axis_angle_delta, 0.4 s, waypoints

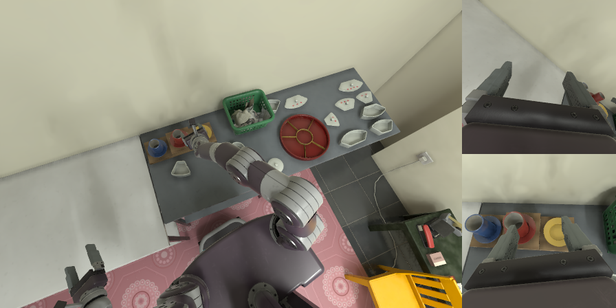R 624 -102 174, 75 -7 -65, 0 -100 10, 78. L 342 448 272, 95 13 -27, 22 -92 33, 94. Base. Camera 154 20 1092, 28 -22 -93, -53 -85 4

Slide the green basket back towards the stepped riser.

right position: -2.2 -15.1 0.5; rotation: -0.27 0.52 -0.81 8.9
left position: 0.0 0.0 0.0; rotation: 0.90 0.19 0.40 0.1
base: 0.0 0.0 0.0
